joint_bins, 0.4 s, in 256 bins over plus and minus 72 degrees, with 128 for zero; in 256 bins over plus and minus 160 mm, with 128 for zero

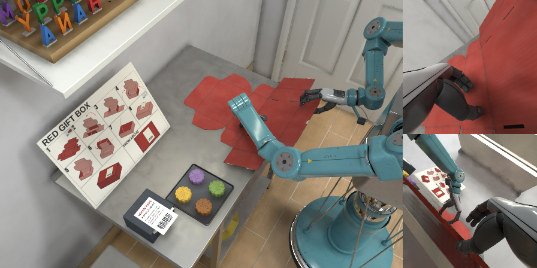R joints 63 37 -120 135 -42 -88 100, 368 -57 107, 60 23 -77, 72 27 64, 46, tips 15 16 124, 21 77 125, 4 76 125. L joints 56 15 -53 61 66 -58 -37, 573 61 16, 0 0 -100, -44 90 0, 45, tips 15 -17 124, 21 -77 125, 4 -77 125. Torso joints 319. Base. Camera 205 906 1116, 33 -50 -80, -83 -55 0

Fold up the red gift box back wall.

146 133 140 132 143 137 126 117 127 129 128 128 128 128 128 128 128 128 128 128 128 128 128 128 122 128 128 128 128 128 128 128 128 128 128 128 128 128
